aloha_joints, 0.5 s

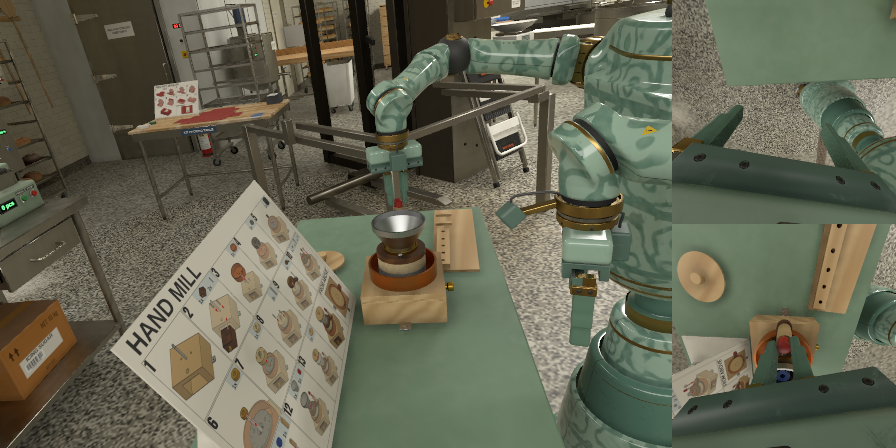R joints 106 27 -107 87 -108 94 -70, 518 -134 205, 1 0 -100, -99 -16 -1, 19. L joints 116 79 -110 133 127 -106 64, 335 331 219, 0 0 -100, -39 -92 0, 108. Torso joints 377. Base. Camera 582 825 598, 8 -91 -41, -99 -2 -14
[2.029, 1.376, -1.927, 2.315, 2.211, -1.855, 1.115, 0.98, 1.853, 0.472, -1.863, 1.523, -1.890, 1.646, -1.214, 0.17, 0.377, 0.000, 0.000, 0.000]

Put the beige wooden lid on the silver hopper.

[2.028, 1.376, -1.928, 2.315, 2.210, -1.854, 1.115, 0.98, 1.853, 0.472, -1.863, 1.522, -1.889, 1.646, -1.215, 0.31, 0.377, 0.000, 0.000, 0.000]
